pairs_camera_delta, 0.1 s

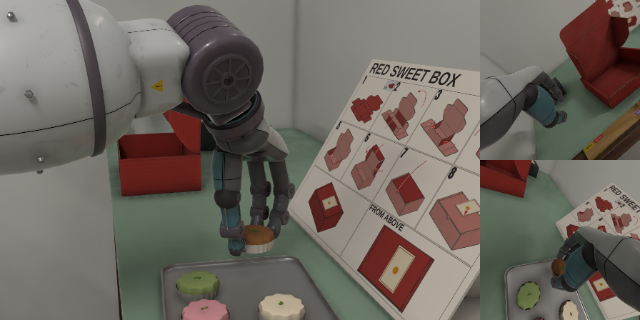R 14 88 651, 1 96 27, 51 -24 83, 45, tips 22 23 153, 30 88 154, 5 89 154. L -304 -185 1286, 16 95 26, -99 17 1, 24, tips 21 -36 153, 30 -80 154, 5 -80 154. Base. Camera 318, 0 -97 -25

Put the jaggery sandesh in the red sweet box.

R: position x=-28 y=-21 z=+22 rotation rx=-0.6 ry=-1.8 rz=-1.3 grip=-15 thumb thumb_x=+1 thumb_y=+8 thumb_z=-1 index index_x=+0 index_y=-4 index_z=-1 middle middle_x=+0 middle_y=-3 middle_z=-1 | L: position x=+0 y=+1 z=+0 thumb thumb_x=+0 thumb_y=+0 thumb_z=+0 index index_x=+0 index_y=+1 index_z=+0 middle middle_x=+0 middle_y=+0 middle_z=+0 | base forward=+0 left=+0 turn_left=+0.0
